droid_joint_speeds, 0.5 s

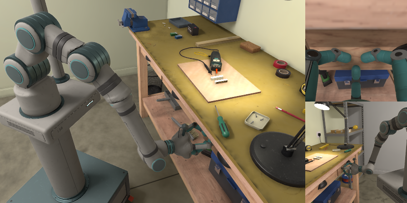R joints -3 38 61 55 133 65 -41, 674 265 23, 71 70 -10, 57 -65 -50, 25, tips 0 -23 161, 19 11 161, -19 11 160. Camera 746 -470 765, -34 72 -61, 90 43 0

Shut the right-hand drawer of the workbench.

[-0.02, 0.03, -0.02, -0.04, 0.01, -0.02, 0.01, 0.89, 0.000, 0.010, -0.008, -0.012, -0.005, -0.010, 0.010, -0.004, -0.006]
